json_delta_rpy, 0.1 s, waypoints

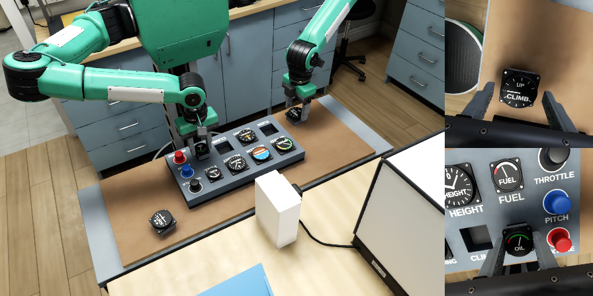R 519 -135 89, -1 0 -100, -1 -100 0, 41. L 491 223 58, 0 0 -100, 100 6 0, 72. Base. Camera 1215 -343 810, -65 26 -71, 44 90 -7

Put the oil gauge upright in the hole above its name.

{"right": {"position": {"x": 0.1, "y": 0.0, "z": -23.4}, "grip": 0.28}, "left": {"position": {"x": 0.2, "y": -0.4, "z": -8.9}, "rotation": {"roll": -0.1, "pitch": -0.1, "yaw": 0.0}}, "base": {"forward": -0.2, "left": 0.7, "turn_left": 0.0}}
